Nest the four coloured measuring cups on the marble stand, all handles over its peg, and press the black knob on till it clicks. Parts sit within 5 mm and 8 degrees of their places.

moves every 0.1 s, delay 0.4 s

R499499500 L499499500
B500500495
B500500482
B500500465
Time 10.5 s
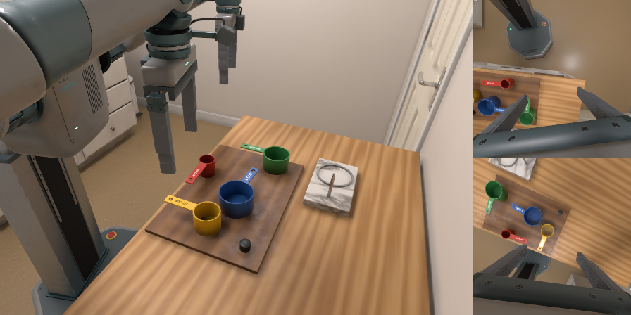C535 R471584367500600500485500401128e426533297 L491589476500600500515500599128e472535558

B500500451
B500500441
B500500435
B500500435
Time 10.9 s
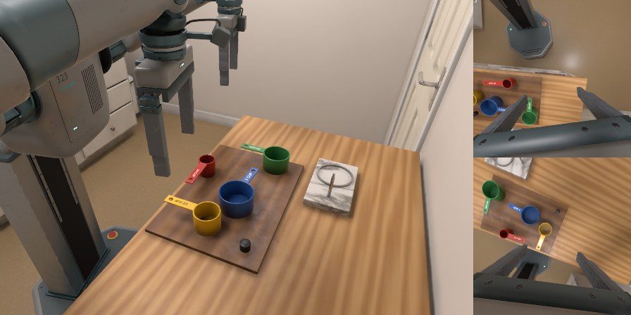C535 R469584364500600500481500402128e423533296 L492589472500600500519500598128e475535555

B500500441
B500500451
B500500465
B500500483
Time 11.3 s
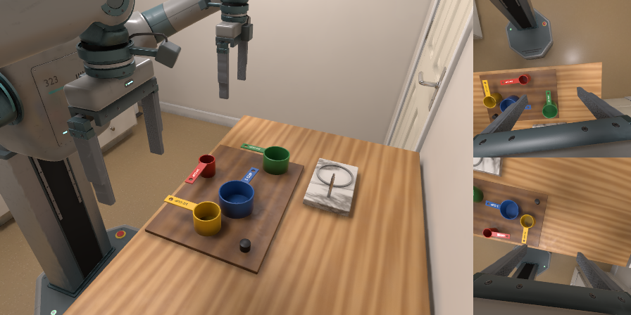C535 R455584348500600500466500406128e397533288 L495589451500600500534500594128e492535535

hold
hold
R492499488 L504507491500490500482 B500500500
R483499472 L507514480500479500464
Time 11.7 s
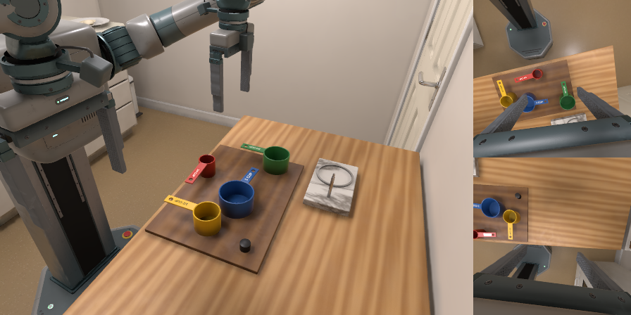C535 R439584335500600501452501412128e374533284 L494589431500600500548500588128e505535515

R474499455 L509521472500467500500
R470500448e456519487 L509523470500460500482e505500474
R472500453 L510524471500457500500e505499474
R478499464499500500500 L510525473500456499482e505501474
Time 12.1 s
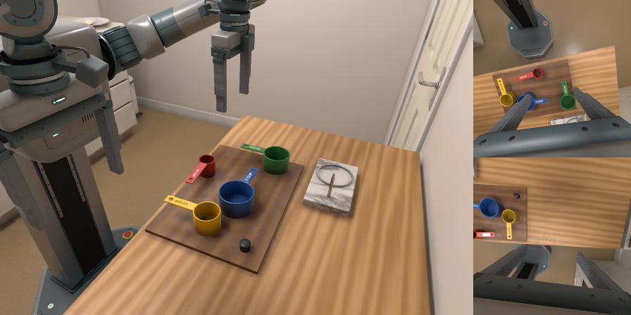C535 R438584333500600500452500412128e372533284 L496590430500600500543500590096e505535513

R486499479 L510527475499456499500e505503475
L510529476499455499482e505505476
L509530478499455500500e504505477
L508531480499455500500e504506477
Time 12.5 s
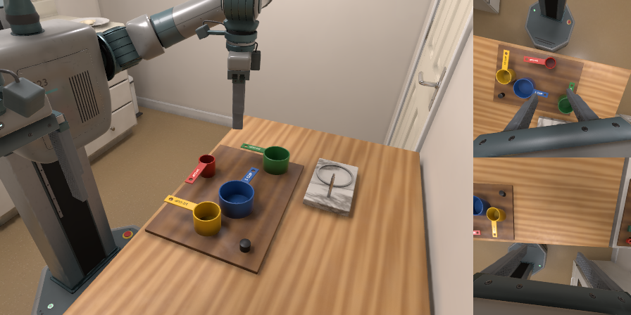C535 R429584317500600501452501412128e358539280 L499598419499600501499499600059e507535505

L507532482499455500500
L506533483500457499500
L506534486500465499500
L504533489500476499500
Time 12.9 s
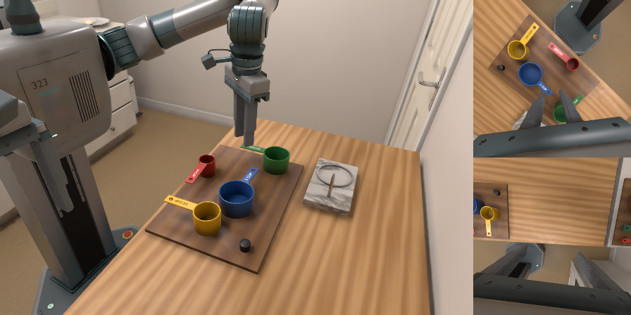C535 R427584313500600500452500412128e353541279 L502608411499600500449499586038e509536496

L503523494499487499500
L500512497499494500500
hold
hold
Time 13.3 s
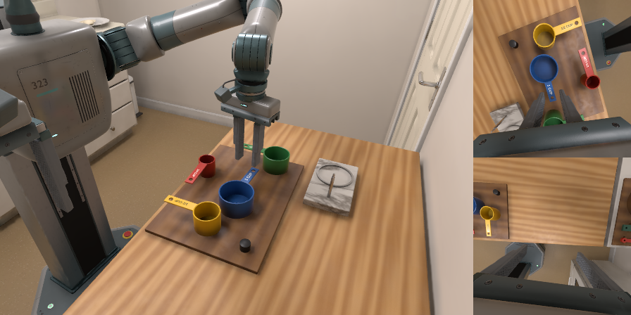C535 R427584313500600500452500412128e353541279 L504618406500600501418499557038e510539489

L500499501
hold
hold
hold
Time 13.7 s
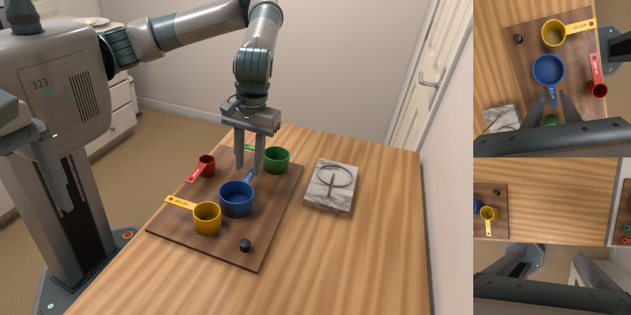C535 R427584313500600500452500412128e353541279 L505624404500600500412500547038e511542487

R499498502 L499498502
hold
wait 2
L499509501
L499519500
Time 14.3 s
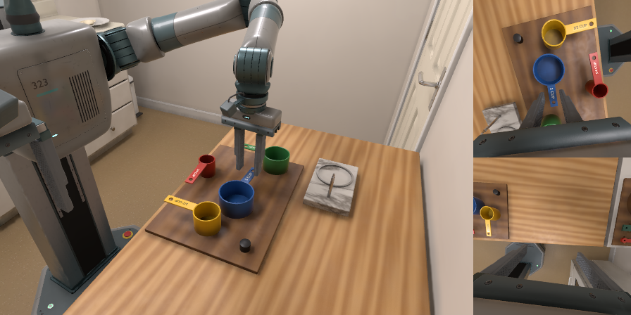C535 R427584313500600500452500412128e353541279 L505624404500600500412500547038e511542487

L499522500e503510495
L499517501
L500508501
R499498502 L499503501
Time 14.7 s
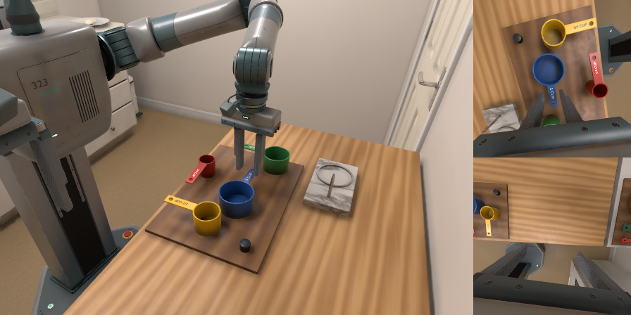C535 R427584313500600500452500412128e353541279 L505625404500600500412500547038e511542487

hold
L499500501500500500462
hold
hold
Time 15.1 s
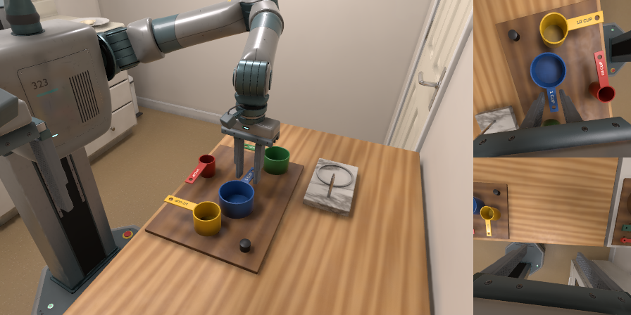C535 R427584313500600500452500412128e353541279 L505631404500600500412500547038e512545486

hold
hold
hold
L500480501
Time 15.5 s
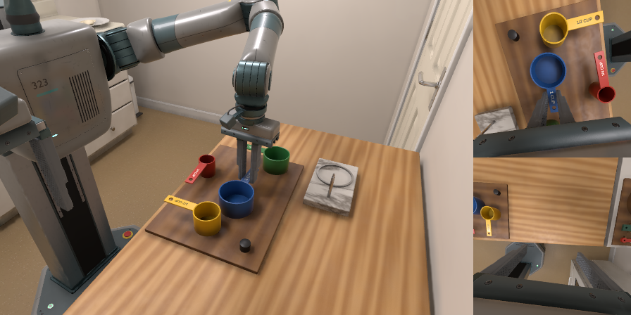C535 R427584313500600500452500412128e353541279 L505631403500600500412500547021e512545486

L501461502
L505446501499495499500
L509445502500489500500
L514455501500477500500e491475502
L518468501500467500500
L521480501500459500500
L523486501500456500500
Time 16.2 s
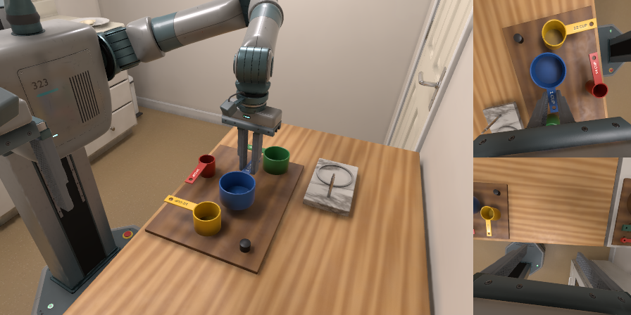C535 R427584313500600500452500412128e353541279 L506622404500600500411500546021e511540488

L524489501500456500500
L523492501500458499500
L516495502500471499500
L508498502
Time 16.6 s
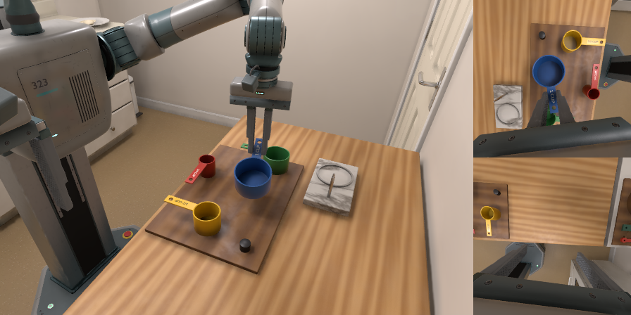C535 R427584313500600500452500412128e353541279 L511609404500600500401500515021e508533488

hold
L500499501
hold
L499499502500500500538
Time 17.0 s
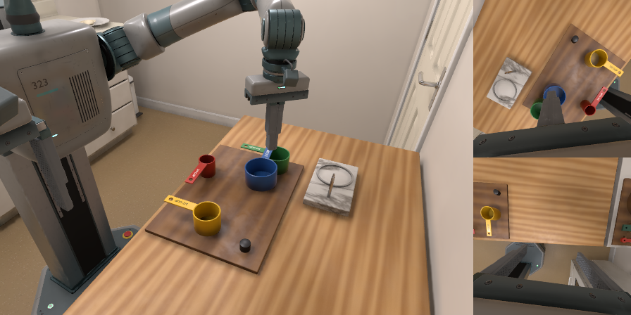C535 R427584313500600500452500412128e353541279 L518607404500600500404500471000e507531488

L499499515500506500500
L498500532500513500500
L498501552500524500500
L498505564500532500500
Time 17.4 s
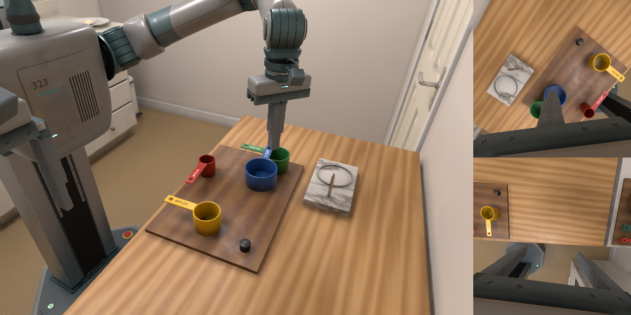C535 R427584313500600500452500412128e353541279 L520606404500600500407500464000e507531488

L498520558500537500500
L499540544500538500500e503530539
L498548526500531501500e505529521
L499545512501522501500
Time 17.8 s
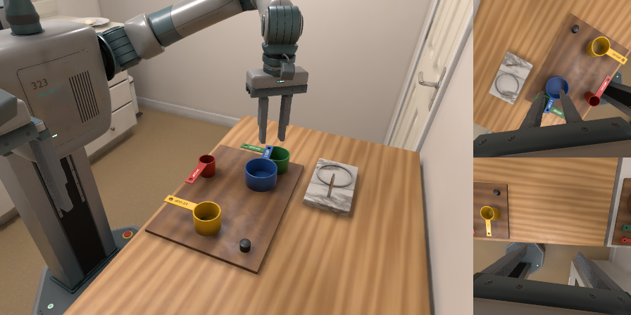C535 R427584313500600500452500412128e353541279 L519607414500600500402500481038e507532496

L498529505500512500500
hold
hold
L499500501500500500500
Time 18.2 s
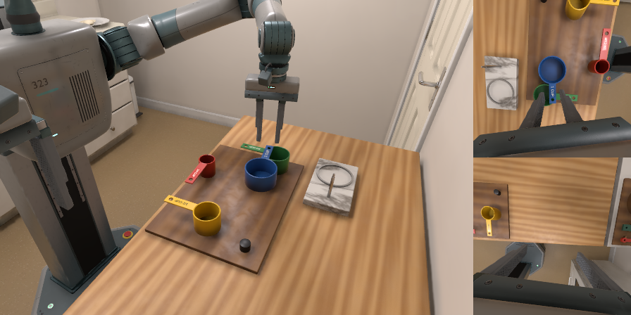C535 R427584314500600500452500412128e353541279 L519619429500600500402500521038e508541512

hold
hold
L500510499500502500500
L500518498500503500500
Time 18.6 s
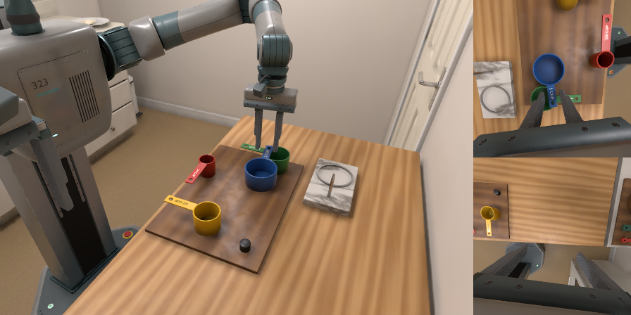C535 R427584313500600500452500412128e353541279 L519624429500600500404500528038e509545513

L500520499500503500500
L500515499
L500509500
hold
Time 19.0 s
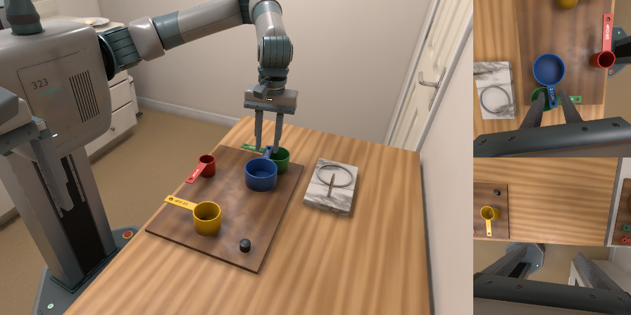C535 R427584313500600500452500412128e353541279 L519626429500600500404500529038e509545513

hold
L499499501
L499499501500500500462
hold
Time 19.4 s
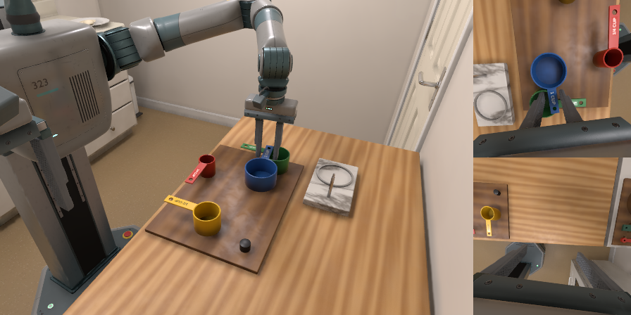C535 R427584313500600500452500412128e353541279 L519631428500600500405500531038e510548512

hold
hold
hold
hold
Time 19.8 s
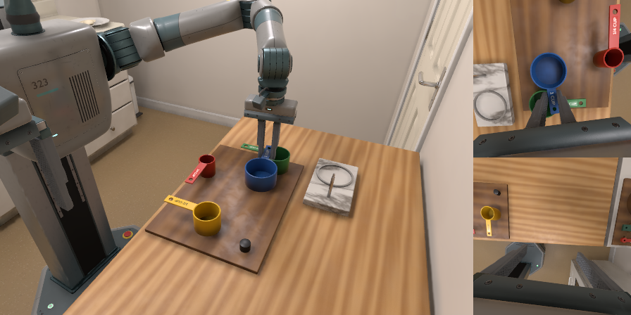C535 R427584313500600500452500412128e353541279 L519631428500600500405500531021e510548512

L499481501
L500464500e495482500
L503449498500496500500
L506447496500491500500
L510456494500480500500
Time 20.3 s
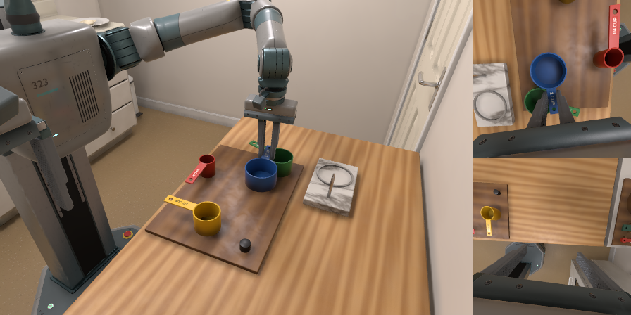C535 R427584313500600500452500412128e353541279 L519631428500600500405500531021e510548512

L513468493500469500500
L515479492500462500500e498485486
L516485491500459500500e499487484
L517489490500458499500e499488483
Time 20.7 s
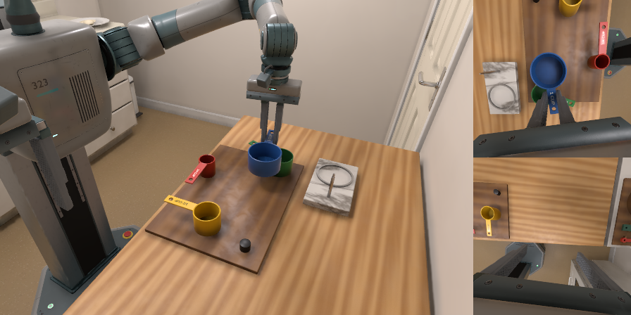C535 R427584313500600500452500412128e353541279 L520616427500600500403500525021e508542512

L518491490500458499500e500491482
L519493489500458499500e500492481
L519495489500458499500e501494481
L519497489500458499500e501494480
